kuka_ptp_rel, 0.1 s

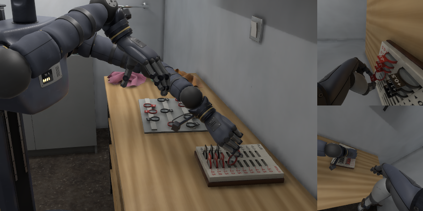R joints 107 40 -77 116 -104 97 -107, 494 -120 314, 0 0 -100, 100 0 0, 96, tips 15 -12 123, 21 106 124, 4 106 125, -13 107 122, -28 104 102. L joints 70 18 -78 71 32 -40 -13, 748 33 80, 69 28 -67, -40 92 -2, 8, tips 15 -30 124, 15 -63 125, 7 -44 64, -10 -41 58, -22 -41 53. Torso joints 639. Base. Camera 782 -933 627, -27 88 -39, 95 30 3

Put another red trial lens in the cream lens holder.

L: PTP_REL {A1 -0.17, A2 -0.10, A3 -0.01, A4 0.06, A5 -0.42, A6 -0.18, A7 0.30}
L: GRIP(0.0)
